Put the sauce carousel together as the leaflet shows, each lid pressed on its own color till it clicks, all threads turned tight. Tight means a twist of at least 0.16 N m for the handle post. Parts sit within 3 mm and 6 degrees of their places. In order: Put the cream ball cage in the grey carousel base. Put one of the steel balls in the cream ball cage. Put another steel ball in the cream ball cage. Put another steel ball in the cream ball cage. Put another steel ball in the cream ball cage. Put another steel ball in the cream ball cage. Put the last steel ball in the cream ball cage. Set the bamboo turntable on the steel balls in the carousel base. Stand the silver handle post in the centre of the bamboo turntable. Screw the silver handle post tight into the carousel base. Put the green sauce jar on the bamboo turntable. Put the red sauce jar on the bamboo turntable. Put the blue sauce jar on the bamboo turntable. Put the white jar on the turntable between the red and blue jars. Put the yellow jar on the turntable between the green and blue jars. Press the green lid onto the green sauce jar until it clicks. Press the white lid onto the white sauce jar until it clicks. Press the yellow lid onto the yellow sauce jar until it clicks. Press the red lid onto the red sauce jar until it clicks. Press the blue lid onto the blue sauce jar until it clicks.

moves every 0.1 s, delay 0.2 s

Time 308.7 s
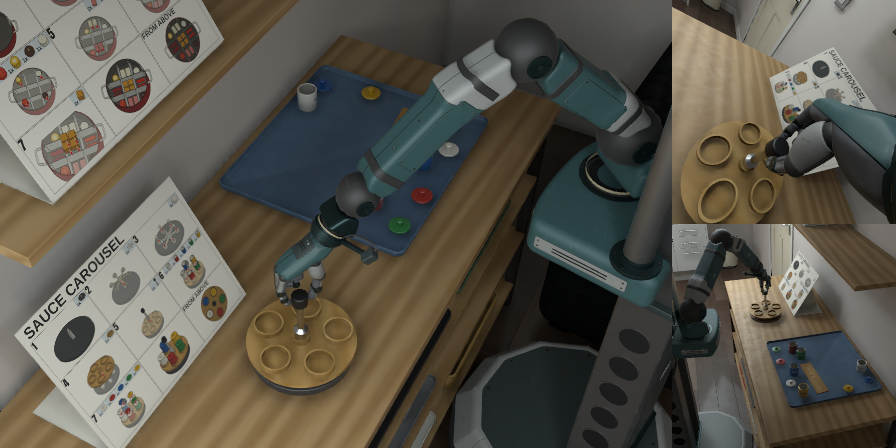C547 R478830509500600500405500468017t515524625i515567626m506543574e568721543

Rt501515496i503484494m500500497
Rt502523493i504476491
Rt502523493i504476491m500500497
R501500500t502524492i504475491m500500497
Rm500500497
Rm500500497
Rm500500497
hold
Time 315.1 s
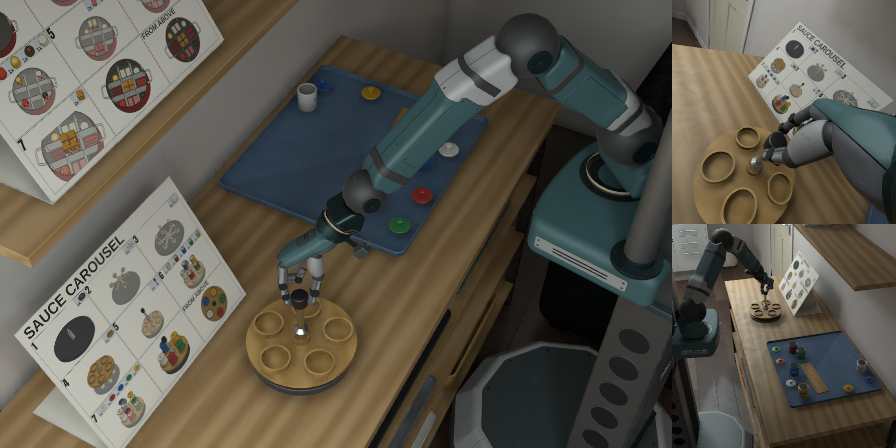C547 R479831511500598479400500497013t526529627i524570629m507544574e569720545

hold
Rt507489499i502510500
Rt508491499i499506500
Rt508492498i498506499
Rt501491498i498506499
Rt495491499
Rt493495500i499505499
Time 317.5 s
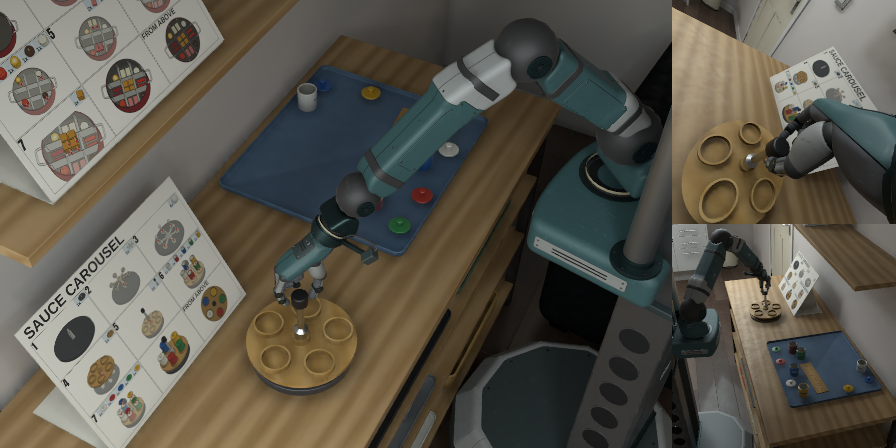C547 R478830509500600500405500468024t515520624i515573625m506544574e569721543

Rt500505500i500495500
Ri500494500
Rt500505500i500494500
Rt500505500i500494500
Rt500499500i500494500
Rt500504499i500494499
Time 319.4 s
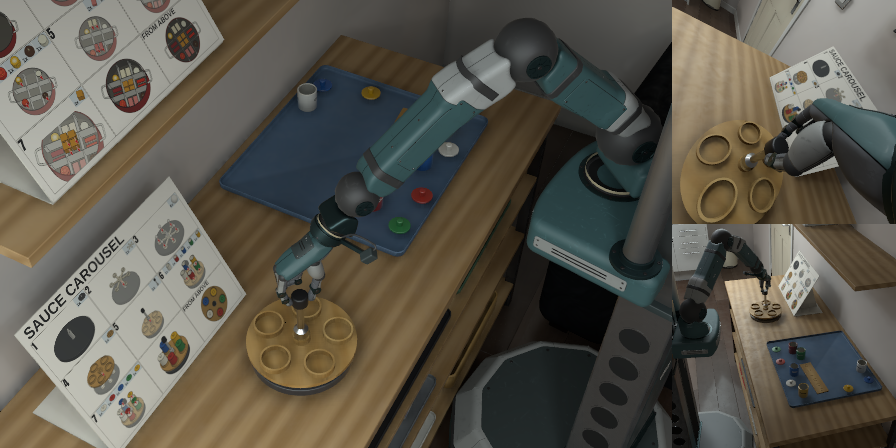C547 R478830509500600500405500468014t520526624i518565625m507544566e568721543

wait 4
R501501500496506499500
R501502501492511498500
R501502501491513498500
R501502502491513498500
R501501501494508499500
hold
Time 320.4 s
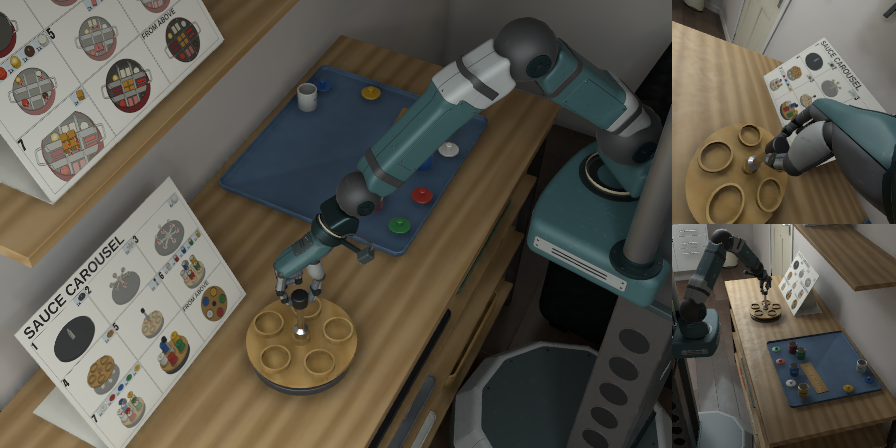C547 R478830509502599490402500482014t519526624i518565625m507544566e568721544

hold
R501501501t504516495i501483494
Rt501505499i500494499
Rt500499500i500501500
Rt500497500i500503500
Rt500495500i501504500
Ri500503500
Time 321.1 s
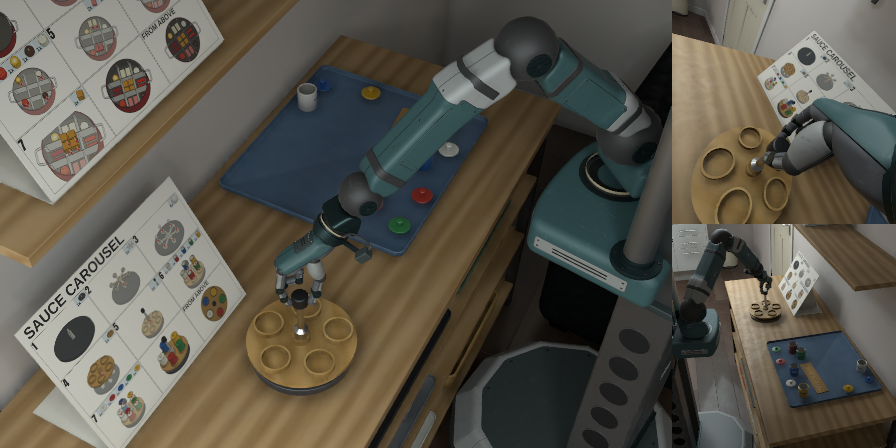C547 R478830509501599486401500487016t522525624i518568626m507544566e568721544

Ri500502500
Rt497498500i498502500m500500503
Rt496499500i498502500m500500506
Rt495499500i498502500m500500506
Rt496499500i498501500m500500505
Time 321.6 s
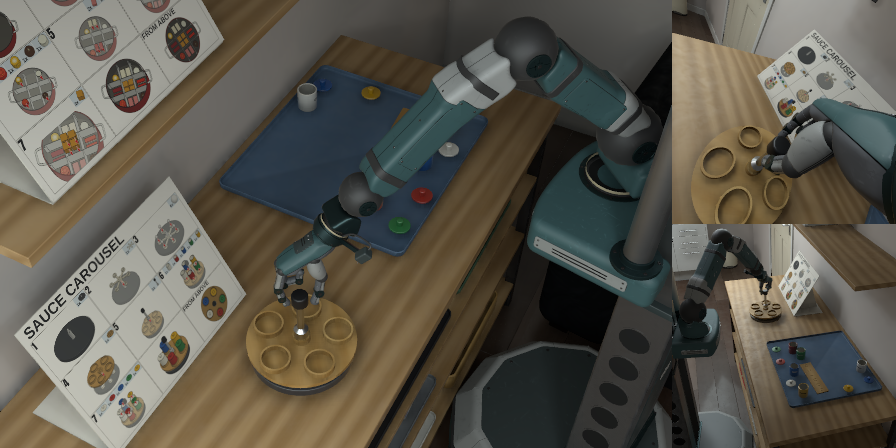C547 R478831509502599486401500487022t520521624i517572626m507544569e568721544

hold
Rt498500500
hold
R500499500504495501500
R500498499507490501500
R500498498509487502500m500500501
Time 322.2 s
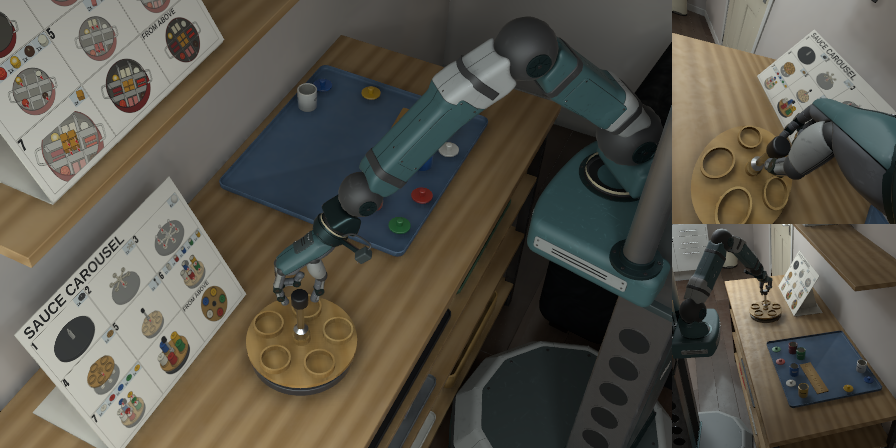C547 R478831509502599487401500486023t515520624i515573626m507543574e568721544

R501499498509488502500
R501499499505492501500
hold
hold
R500500500500500500500
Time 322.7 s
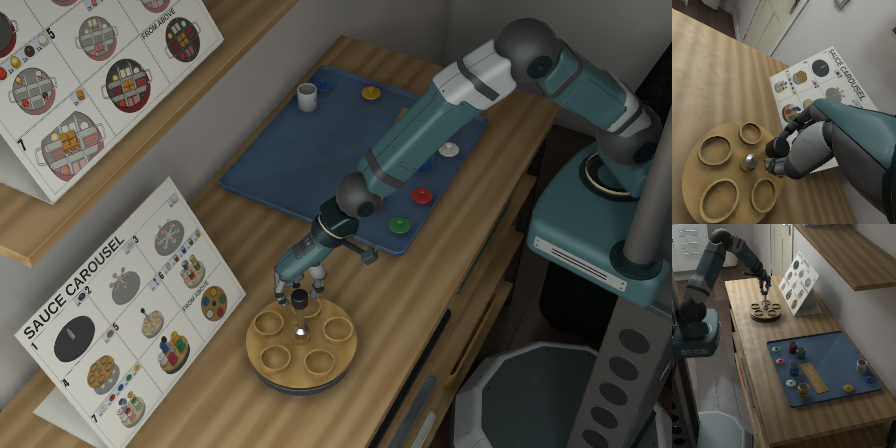C547 R478830509500600500405500468023t515520624i515573626m507543574e569721543

Rt500505500i500494500
hold
Ri500494500
Rt500504500
Rt500504499i500494498
Rt501511497i502487496m500500497
Rt501519495i503480494
Rt501520494i503480493m500500497
Ri503480493m500500497
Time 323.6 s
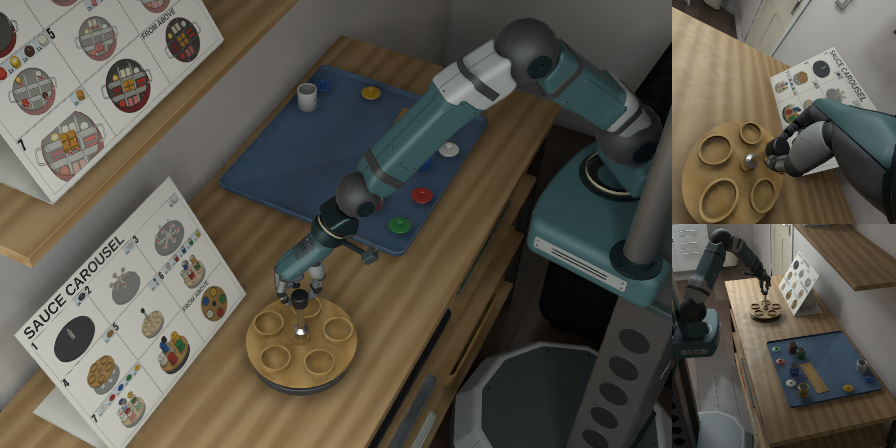C547 R478830509500600500405500468015t515525624i515567625m507544573e568721543

Rt501513497i502486496m500500497
Rt501508498i501491498m500500497
Rm500500497
Rt500508498m500500497
R500500501499501500500m500500497
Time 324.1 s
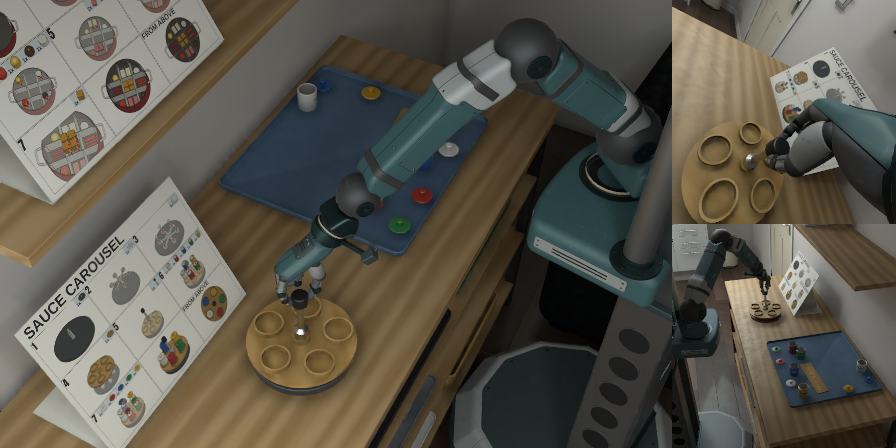C547 R478830509500600500405500468015t516525624i516567625m507544568e568721543

R500501501496506499500
R500502502493510498500m500501497
R500502502491512498500
R500502502491513498500t502510498i501490497
R501502503491513498500t503512498i501488497
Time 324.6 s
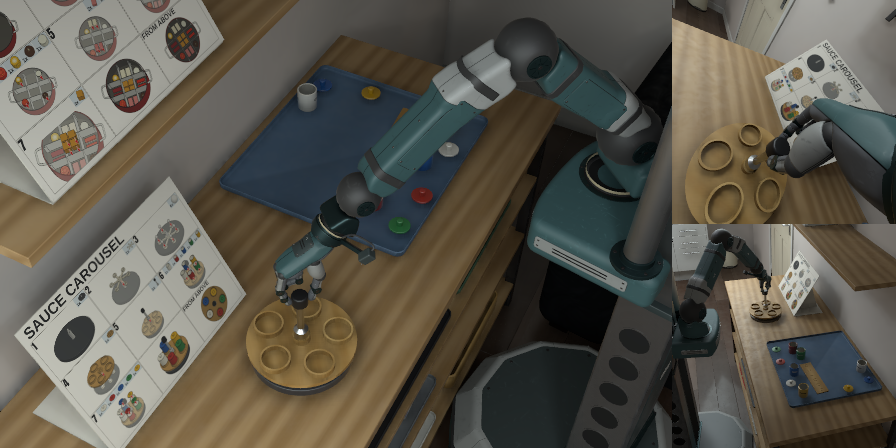C547 R478830509501600491402500480015t514525624i516566625m507545563e568721543

R501502503491512499500t505514497i502486496
R501502502494508500500t506516496i502484495
Rt507518495i502482494
Rt507519495i502480494
hold
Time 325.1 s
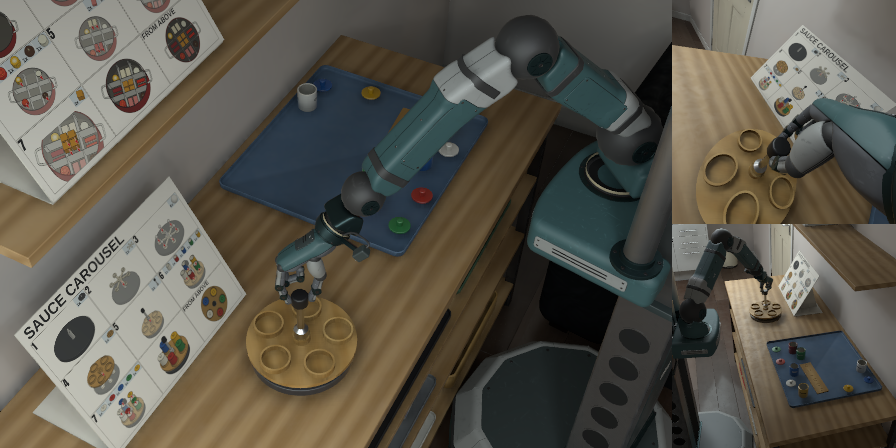C547 R478830509500598479400499496014t512526623i516566625m507545563e569720544

Rt512519495
Ri502480493
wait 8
Rt506510498i501490497
Rt499500500i500499500
Rt500498500i500502500
Rt500496500i500504500
Rt501496500i500504500
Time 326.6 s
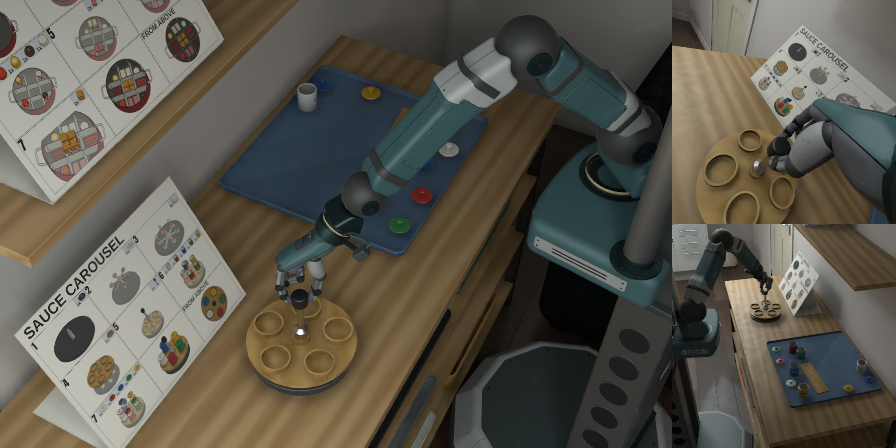C547 R478830509500598479400499496016t512525624i516567625m507545563e569720544

hold
Ri500502500m500499503
Rt502499500i500502500m500499506
hold
Rm499500506
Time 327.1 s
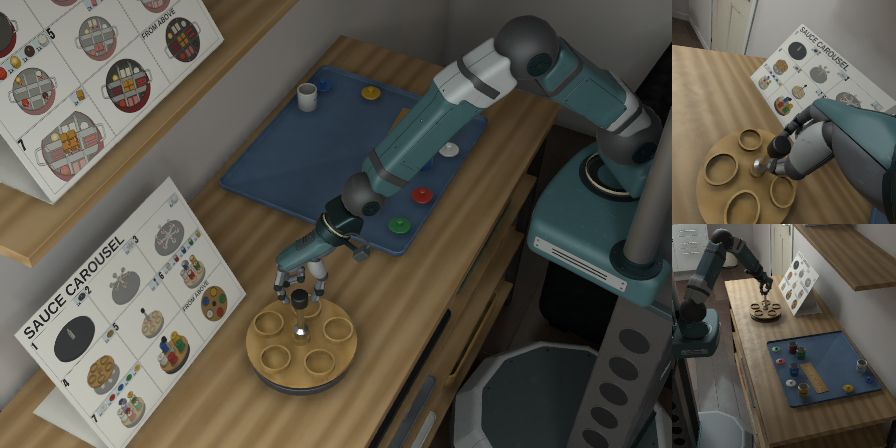C547 R478831509500598479400500496022t513521624i516572625m507544565e569720544

Rm499500506
hold
hold
R501494505t500487501i499512500
R504488512501501500500t500483501i499517500
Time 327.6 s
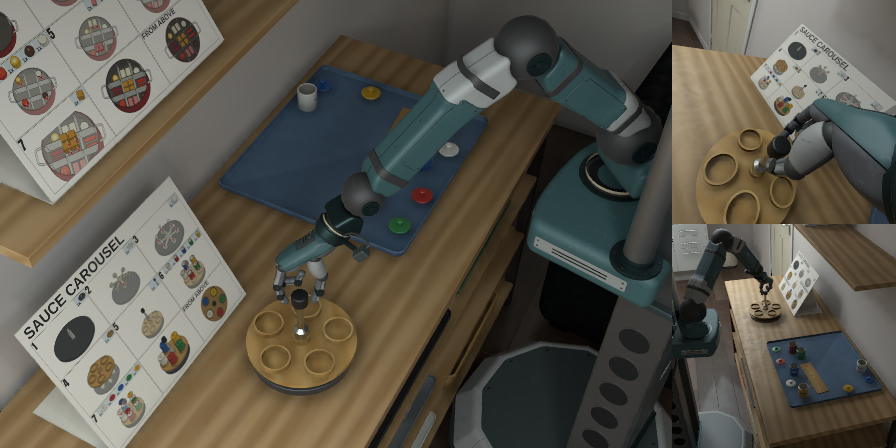C547 R478831509500598479400500496023t515521624i516573625m506543573e569720544

R509490527501503500500t500485500
R514495541502504500500
R516500549503505500500
R517503553503506499500
R518505554503506499500
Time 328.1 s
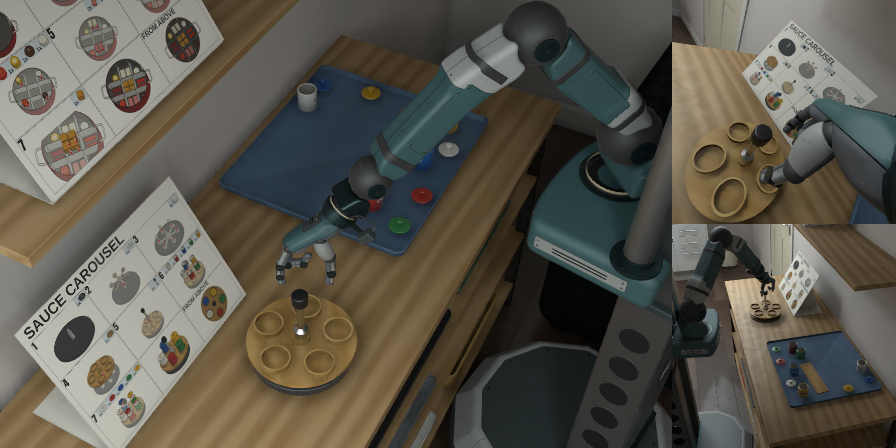C547 R483827522499598481400499501048t515504624i515590626m506544574e574714551

R518505555503506500500
R518506555503507500500
R518508555503507499500
R517508555503507499500
R517509556503508499500
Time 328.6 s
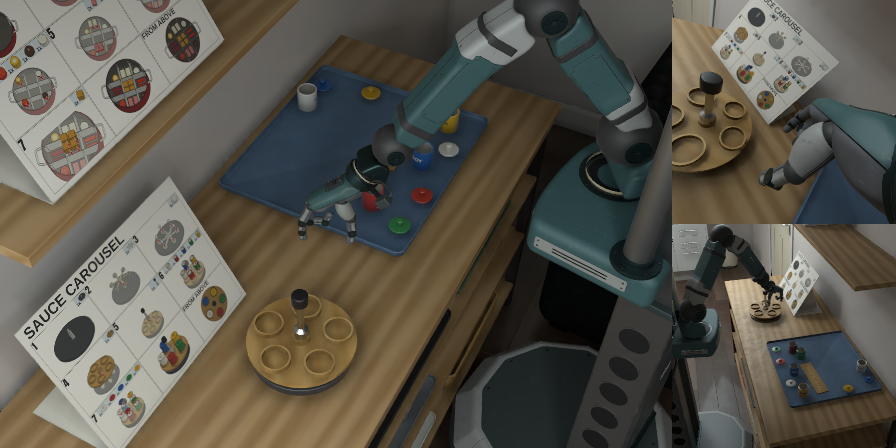C547 R492830550498599486401499513049t515503624i515590626m506544574e578710561

R518509556503508499500
R518510556503508499500
R518510555503508499500
R518511555503509499500
R518512556503509499500
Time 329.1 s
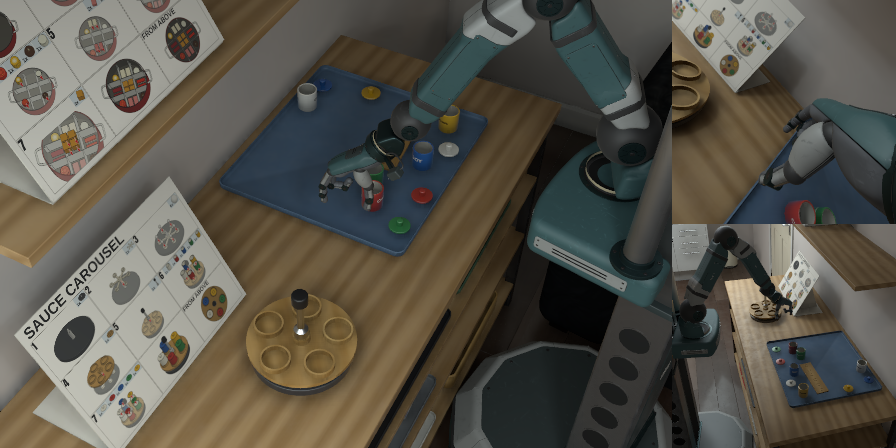C547 R501835579497600492404500528049t515503624i515590626m506544574e579710572

R518513556503509499500
R518513555503509499500
R518514554503508499500
R516516550503507499500
R514518544502507499500
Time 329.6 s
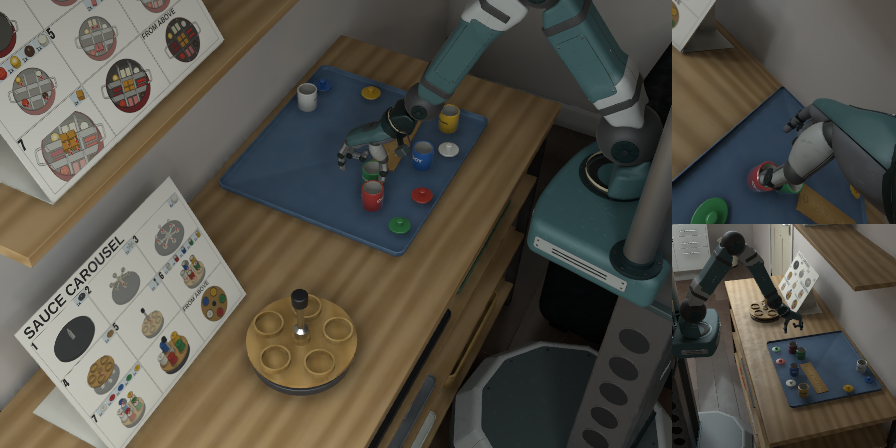C547 R511842607498600497410500543049t515503624i515590626m506544574e579713584

R510518530502505499500
R506517516
R503510507
hold
R501500501
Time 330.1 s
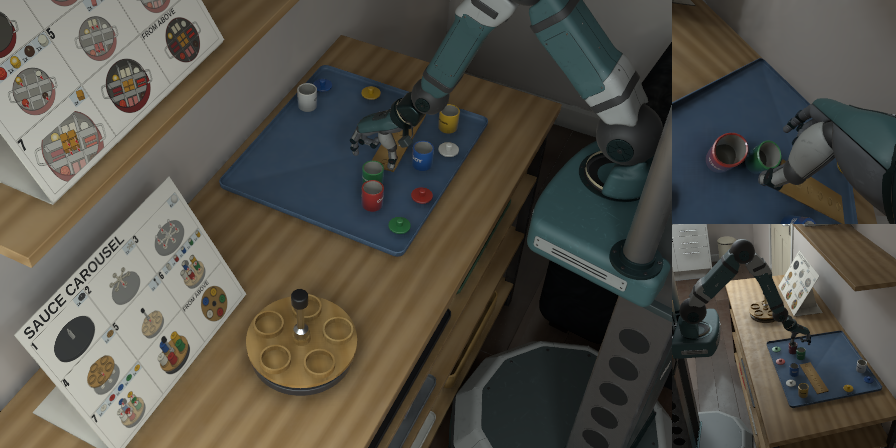C547 R516851623500600500414500550049t515503624i515590626m506544574e575719592

hold
R500501500t500506500i500496500
R500507500
R500514500i500496500
R499517500t500505500i500496500
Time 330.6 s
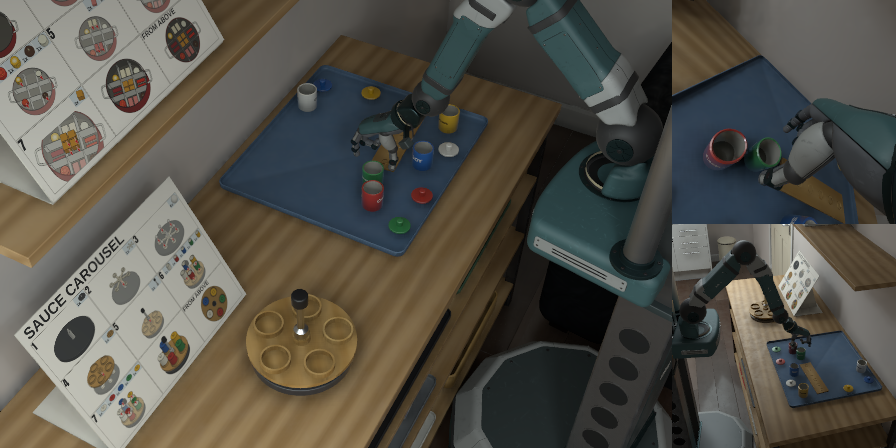C547 R516851623500600500414499550045t515506624i515588626m506544574e575720593

R499516500t500505500i500496500
R500512500i500496500
R500508500t500503500i500495500
Rt500503500i500495500
Rt500503500i500495500
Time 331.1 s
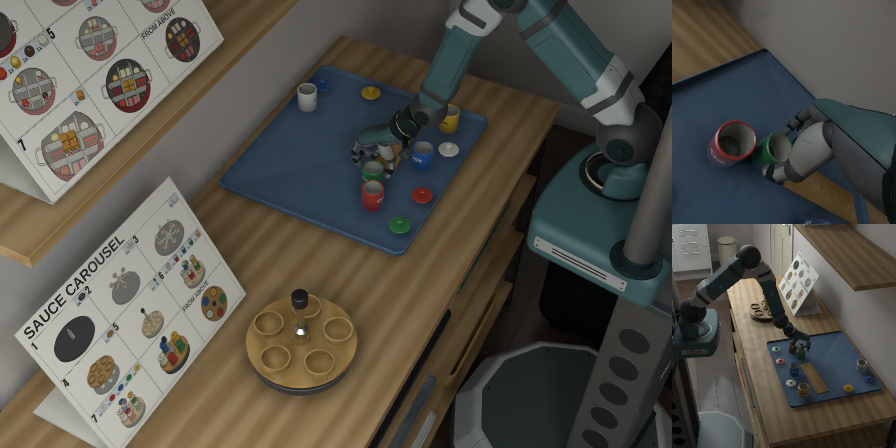C547 R516859623500600500414500550035t515513624i515582626m506544574e570725595

Rt500504500i500495500
Rt500504500i500494500
Rt500504500i500498500
Rt501502500i501497500
Rt501506500i501493499m500500498
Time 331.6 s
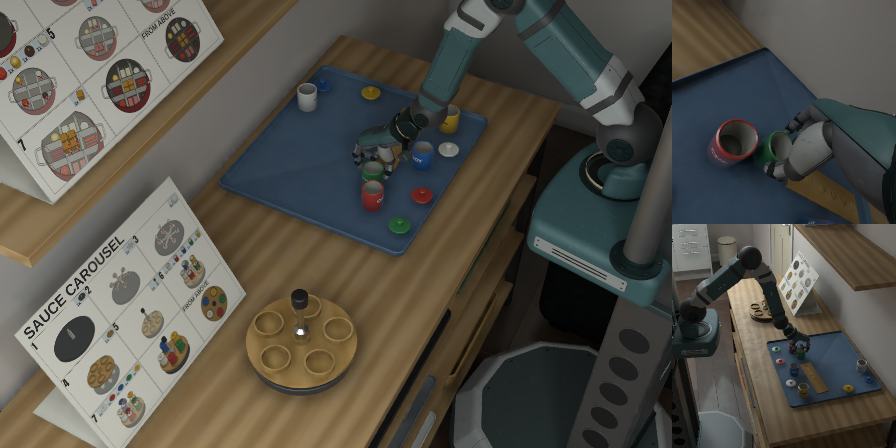C547 R515860623500600500414499550029t515516624i515576626m506543574e570725595

Rt501510499i501488498m500500497
Ri501489498
Rt501512498i501488498m500500497
R500499500m501500497
R500491500m501500497
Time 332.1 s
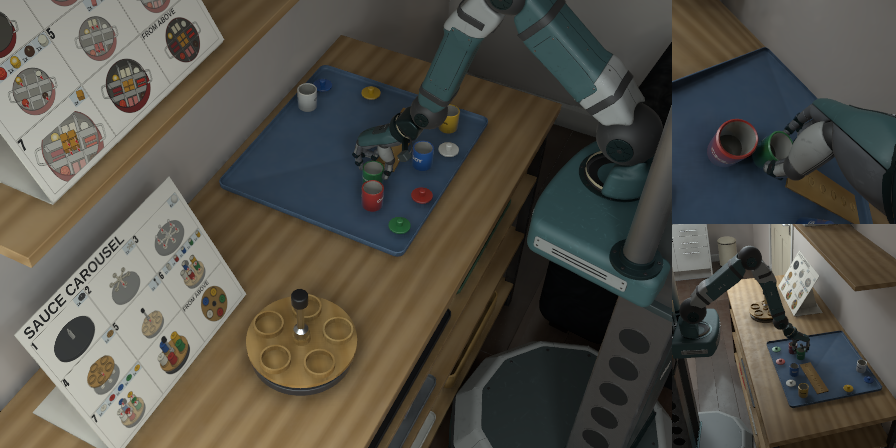C547 R516860623500600500414500550027t515517625i515575625m506544571e570725595

R499480500t500511498m500500497
R496466499
R493455497500499500500m500500497
R491449492500497500500
R489448486500496499500
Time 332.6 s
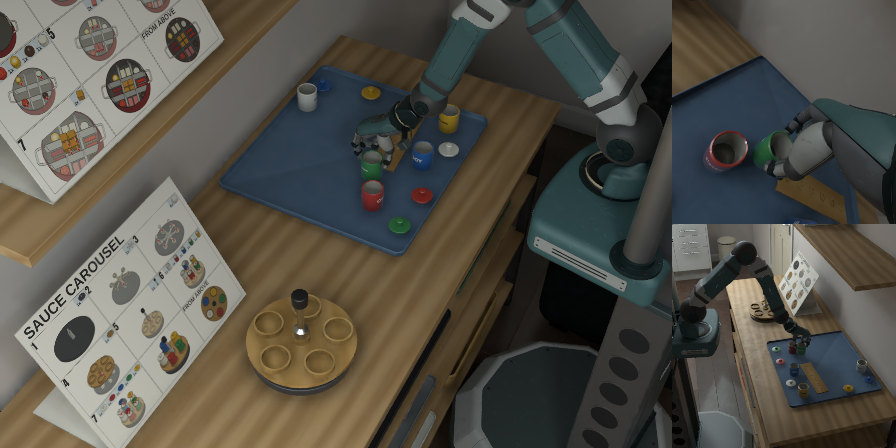C547 R514846623499600500413499550027t515517624i515575625m506544566e577717591

R486452477500494499500m500501498
R483456469500492500500
R482465461500491500500
R481473454499490500500
R480482449499488500500
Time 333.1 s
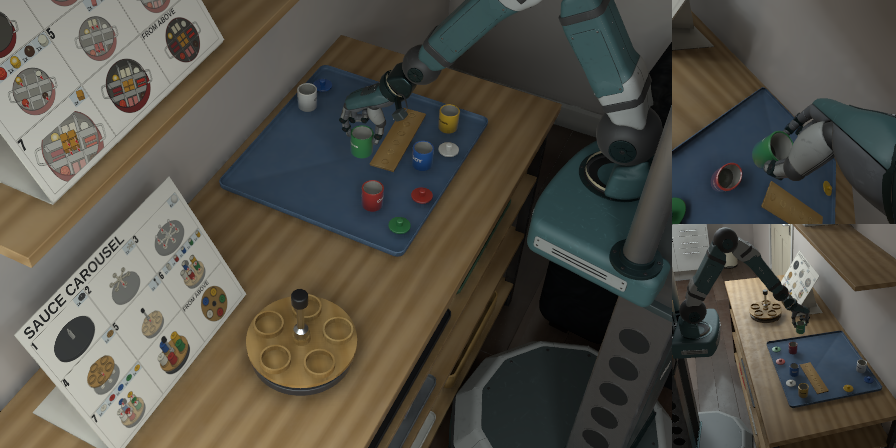C547 R507822610500600501408500539027t515517624i515575625m507545563e590705578

R480489446500488500500
R481497444500488500500
R481502444500488500500
R482507444500488500500
R483511443500488500500
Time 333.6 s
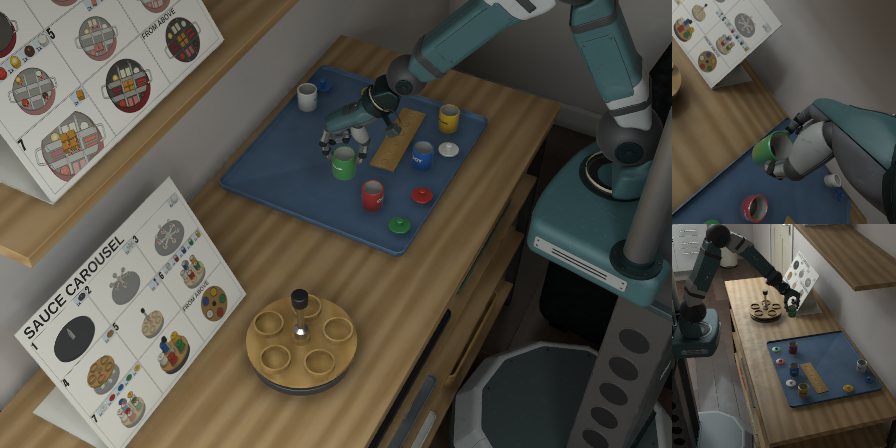C547 R497817582500600500402500517027t515517624i515575625m507545563e589704569

R483514444499488500500
R483517445499489501500
R484519445499490501500
R485521446499490500500
R486524447500490500500
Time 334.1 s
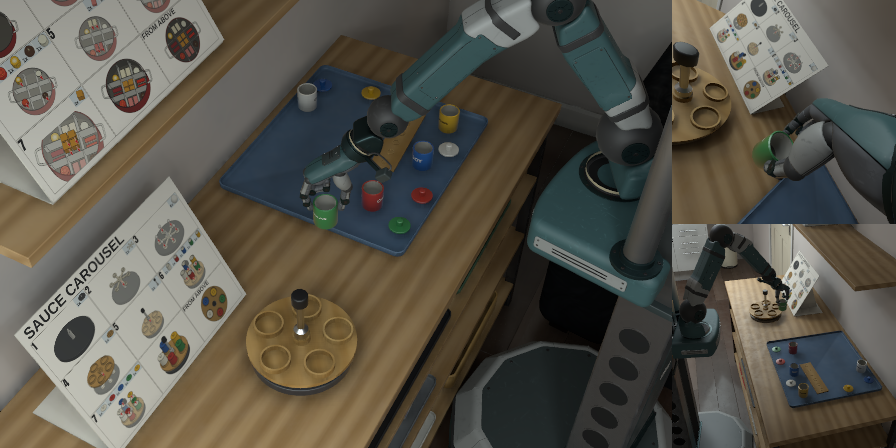C547 R488825554500600500400500497027t515517624i515575625m507545563e579710561

R487526450500490501500
R488527454500492501500
R490527461499494500500
R494525474499496500500
R498521486
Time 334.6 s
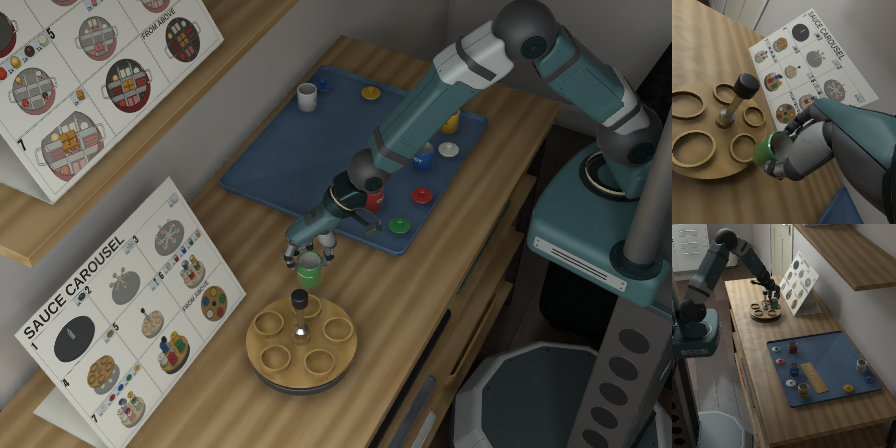C547 R481838530500600500402500481027t515517624i515575625m507545563e567721551

R500512495500499501500
hold
hold
hold
R500500500
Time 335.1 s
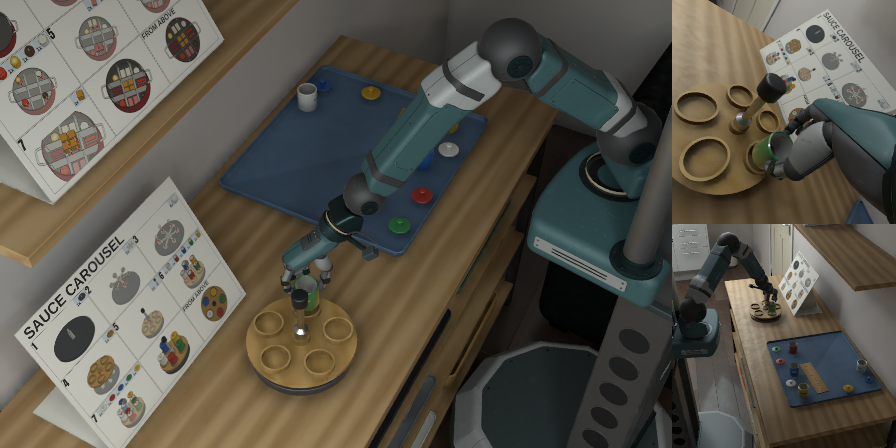C547 R480844526500600500402500478027t515517624i515575625m507545563e563724549

R500502500
R500504500
R500505500
R500505500
R500506500
R500506501
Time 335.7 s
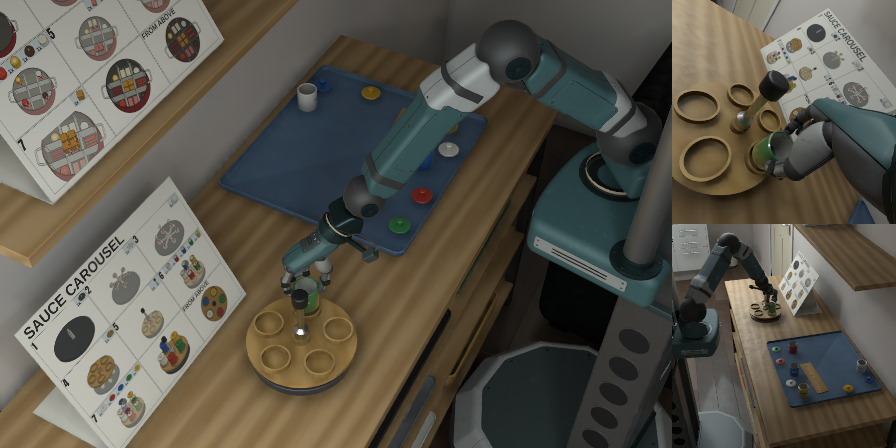C547 R480846526500600500402500478027t515517624i515575625m507545563e562726548

R501506501
R500505500
R500505500
R500504500
hold
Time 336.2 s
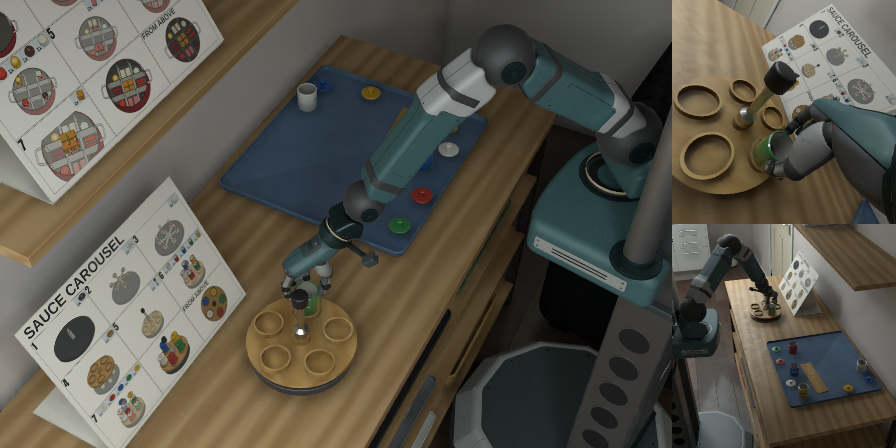C547 R480849526500600500402500478027t515517624i515575625m507545563e561728548

hold
hold
Rt500506499i501494499
Rt500501500i500499500
Rt500498500i500502500
